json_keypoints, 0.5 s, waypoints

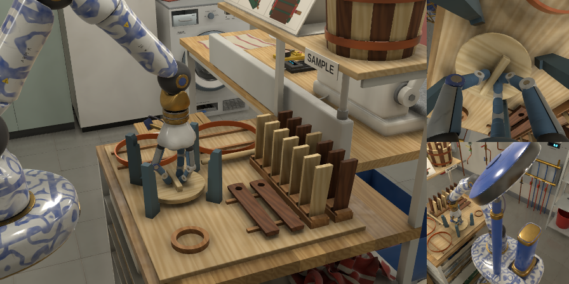R 466 11 941, -2 0 -100, 100 1 -2, 12, tips 0 -24 146, 7 5 146, -8 5 146. Base. Camera 171 -1031 1565, 31 84 -44, 93 -36 -2
{"arm": {"points": [468.9, 11.0, 1060.6, 450.4, 10.4, 941.0, 482.5, 10.9, 940.3], "thumb": [0.0, -24.5, 146.1], "index": [7.5, 4.8, 145.7], "middle": [-7.5, 4.6, 146.1]}, "base": [0.0, 0.0, 0.000]}

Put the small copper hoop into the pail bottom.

{"arm": {"points": [469.0, 11.1, 1073.7, 442.8, 10.4, 954.2, 490.2, 11.1, 953.2], "thumb": [0.0, -25.4, 146.4], "index": [17.5, 10.2, 145.9], "middle": [-17.5, 10.0, 146.3]}, "base": [0.0, 0.1, 0.000]}
